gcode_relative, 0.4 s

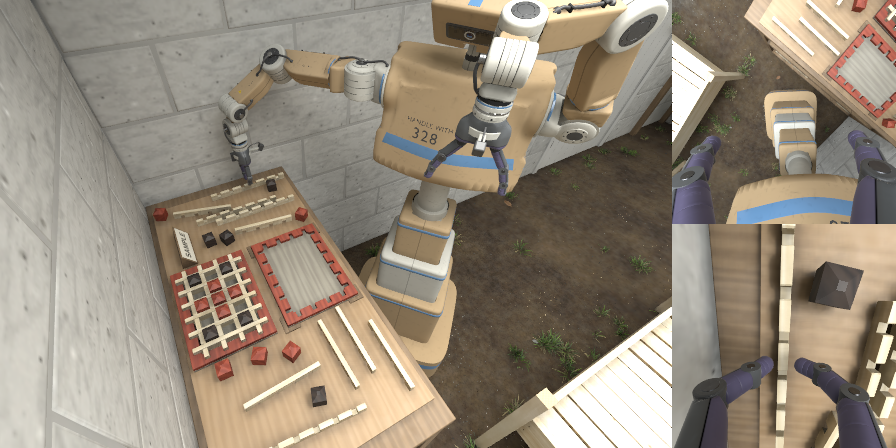R 99 -697 856, 0 0 -100, 63 77 0, 21, tips 0 -19 146, 0 18 146. L 343 51 1270, 0 0 -100, 0 -100 0, 126, tips 0 75 146, 0 -74 147. Base. Camera 952 -1 1718, -64 -24 -73, -37 93 1

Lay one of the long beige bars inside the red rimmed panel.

T1 G91 G1 X0.2 Y-0.2 Z-18.4 A0.2 B0.2 C0.0 S20.9
